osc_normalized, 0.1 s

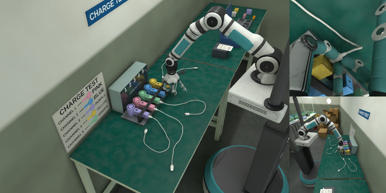R 607 112 38, 1 1 -100, -22 98 0, 11, tips 0 -12 132, 97 -32 142, 9 11 132, -7 11 132, -89 -30 145. Base. Camera -248 1257 1218, 53 -54 -65, -75 -65 -7

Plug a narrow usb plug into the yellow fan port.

[0.005, -0.003, 0.003, 0.000, 0.000, 0.000, 1.00, 0.000, 0.009, -0.004, 0.000, 0.000, 0.000, -0.006, -0.008, -0.007, 0.000, 0.000, 0.000, 0.000, 0.000, 0.000, 0.000, 0.000, 0.000]
